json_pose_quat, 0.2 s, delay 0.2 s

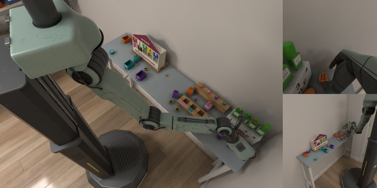R 687 -419 63, 50 3 -87, 5 -100 0, 32, tips 19 21 148, 20 91 150, 8 53 90, -14 49 80. Base. Camera 89 -443 1008, 21 51 -83, 91 -40 -2
{"arm": {"position": [0.687, -0.419, 0.063], "rotation": [0.007, -0.966, -0.025, -0.259], "gripper": 0.032, "thumb": [0.019, 0.021, 0.148], "index": [0.020, 0.091, 0.150], "middle": [0.008, 0.053, 0.090], "ring": [-0.014, 0.049, 0.080]}, "base": [0.000, 0.000, 0.000]}

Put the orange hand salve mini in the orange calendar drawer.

{"arm": {"position": [0.710, -0.417, 0.036], "gripper": 0.031, "thumb": [0.019, 0.020, 0.148], "ring": [-0.013, 0.049, 0.079]}}
